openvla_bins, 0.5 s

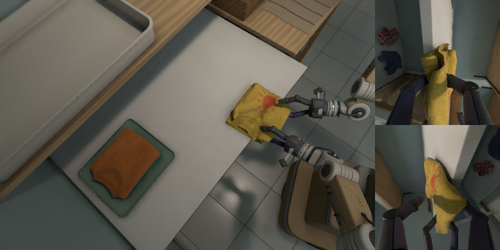R 359 -67 855, -94 -5 35, 28 49 83, 56, tips 0 -36 146, 0 36 146. L 285 19 848, -72 -46 52, -28 -49 -83, 1, tips 0 10 143, 0 -7 142. Base. Camera 826, -6 -35 -93

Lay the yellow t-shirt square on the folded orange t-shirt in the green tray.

126 127 131 128 128 128 67 128 133 128 128 123 129 128 128 128 128 128 128 0 128 128 128 128 128 128 128 128 128
